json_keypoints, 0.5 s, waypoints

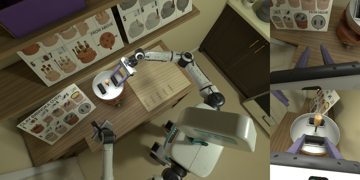R 648 -59 211, 30 70 -65, 92 -39 0, 74. L 551 261 188, 50 -1 -87, 0 -100 1, 42. Base. Camera 293 207 1229, 18 -26 -95, -82 -57 0
{"right": {"points": [613.0, -144.0, 288.3, 605.0, -41.2, 210.9, 691.8, -77.7, 210.8]}, "left": {"points": [491.2, 262.2, 291.5, 551.4, 230.5, 187.9, 551.2, 292.3, 187.3]}, "base": [0.0, 0.0, 0.000]}

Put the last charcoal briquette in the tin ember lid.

{"right": {"points": [612.5, -143.6, 287.6, 594.6, -36.8, 210.0, 701.6, -81.8, 210.1]}, "left": {"points": [491.1, 262.1, 291.6, 551.3, 230.5, 188.0, 551.1, 292.3, 187.4]}}
